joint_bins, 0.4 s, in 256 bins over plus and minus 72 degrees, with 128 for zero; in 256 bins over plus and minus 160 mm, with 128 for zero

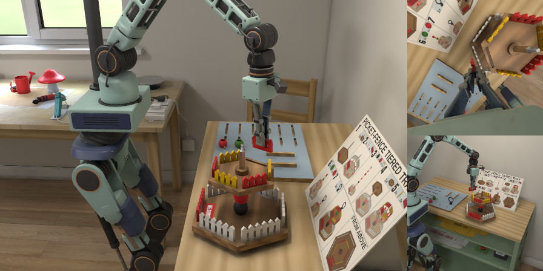R joints 18 33 -15 92 11 53 4, 508 -260 210, 5 -2 -100, -64 -77 -2, 6. Torso joints 398. Base. Camera 446 -1336 701, -9 91 -41, 100 9 -2

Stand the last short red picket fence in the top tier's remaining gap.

139 129 130 125 128 129 109 0 128 128 128 128
